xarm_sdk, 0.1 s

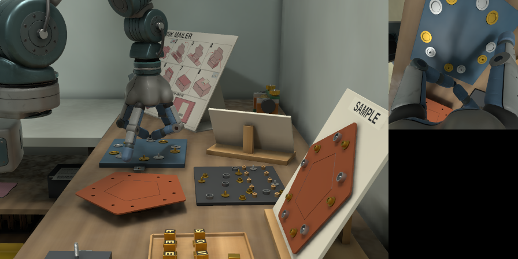R 446 -2 50, 2 0 -100, 70 -71 1, 6, tips 0 -12 128, 119 0 143, 0 13 128, -115 0 145. Base. Camera 81 -976 358, 42 87 -26, 90 -44 0
arm.set_servo_cartesian([445.6, -1.6, 50.0, 179.5, -0.8, 44.8])
arm.set_gripper_position(31)
arm.move_thumb(0.0, -12.2, 127.8)
arm.move_index(119.0, 0.0, 142.7)
arm.move_middle(0.0, 12.6, 127.9)
arm.move_ring(-114.9, 0.0, 145.4)
base.move(0.0, 0.0, 0.0)

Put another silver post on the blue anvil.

arm.set_servo_cartesian([433.1, 52.3, 48.5, 179.9, -0.8, 44.1])
arm.set_gripper_position(15)
arm.move_thumb(0.0, -11.1, 127.3)
arm.move_index(119.1, 0.0, 142.4)
arm.move_middle(0.0, 10.7, 126.0)
arm.move_ring(-115.2, 0.0, 145.1)
base.move(-0.1, 0.0, 0.0)
